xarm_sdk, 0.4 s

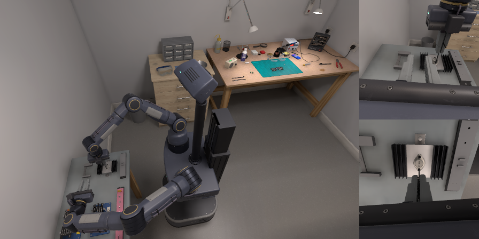R 554 -37 88, 0 0 -100, -99 -12 0, 2. L 625 94 143, 1 -97 -25, -100 -1 0, 20. Base. Camera 179 595 1150, -11 -65 -75, -98 18 0
right.set_servo_cartesian([554.0, -37.1, 87.9, -179.9, 0.0, -83.2])
right.set_gripper_position(19)
left.set_servo_cartesian([624.6, 93.7, 143.5, -179.6, -75.4, -90.1])
left.set_gripper_position(156)
base.move(0.0, 0.0, 0.0)

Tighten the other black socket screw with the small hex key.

right.set_servo_cartesian([553.6, -36.0, 87.1, -179.9, -0.2, -140.8])
right.set_gripper_position(0)
left.set_servo_cartesian([624.6, 93.8, 143.5, -179.6, -75.4, -90.1])
base.move(-0.1, -0.1, 0.0)
